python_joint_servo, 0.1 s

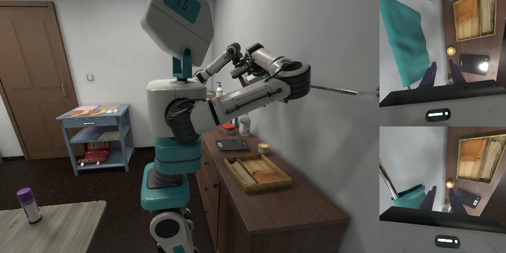R joints 110 9 -78 92 -98 88 0, 499 71 394, 49 22 -84, -87 16 -47, 41. L joints 100 54 -61 105 -92 102 -40, 509 259 412, 47 -10 -88, -88 -3 -47, 41. Torso joints 397. Base. Camera -10 -725 588, 14 93 -35, 99 -15 -2
right.servo_j([1.921, 0.165, -1.353, 1.600, -1.706, 1.543, -0.008])
right.gripper.move(0.041)
left.servo_j([1.753, 0.944, -1.064, 1.827, -1.614, 1.785, -0.706])
left.gripper.move(0.041)
torso.move(0.397)
base.move(0.000, 0.000, 0.000)

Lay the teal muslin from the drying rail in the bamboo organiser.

right.servo_j([1.995, 0.101, -1.324, 1.465, -1.686, 1.576, -0.070])
left.servo_j([1.838, 0.898, -1.064, 1.735, -1.619, 1.817, -0.738])
